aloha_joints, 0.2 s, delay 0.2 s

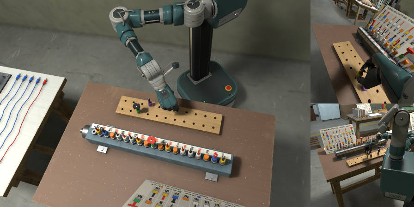R joints 88 123 -93 123 94 -47 13, 326 -442 862, 4 23 -97, 98 -18 0, 6, tips 15 31 124, 16 59 125, 6 44 69, -10 40 61, -21 40 55. Torso joints 570. Base. Camera 808 -673 1874, -47 13 -87, 49 86 -13
[1.531, 2.142, -1.620, 2.152, 1.636, -0.813, 0.233, 0.06, 0.015, 0.031, 0.124, 0.016, 0.059, 0.125, 0.006, 0.044, 0.069, -0.010, 0.040, 0.061, -0.021, 0.040, 0.055, 0.570, 0.000, 0.000, 0.000]

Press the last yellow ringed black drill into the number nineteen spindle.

[1.577, 2.200, -1.436, 2.062, 1.777, -1.026, 0.155, 0.00, 0.018, 0.058, 0.113, 0.021, 0.034, 0.113, 0.006, 0.044, 0.064, -0.010, 0.041, 0.058, -0.021, 0.041, 0.052, 0.572, 0.000, 0.000, 0.000]
